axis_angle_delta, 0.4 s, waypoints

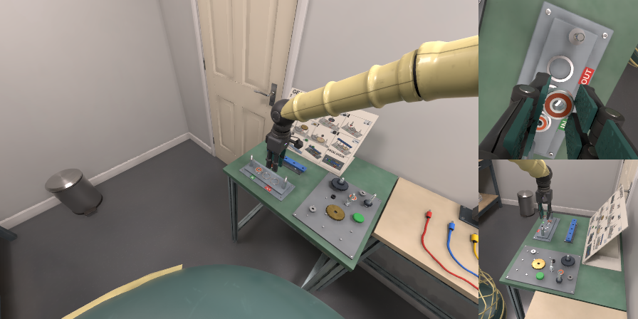R 619 270 116, -1 0 -100, -100 3 0, 26. Camera 114 52 640, 57 45 -69, 63 -78 0

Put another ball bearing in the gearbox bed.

position: 0.6 3.1 -5.7; rotation: 0.08 -0.09 -0.99 4.0; gripper: 0.0
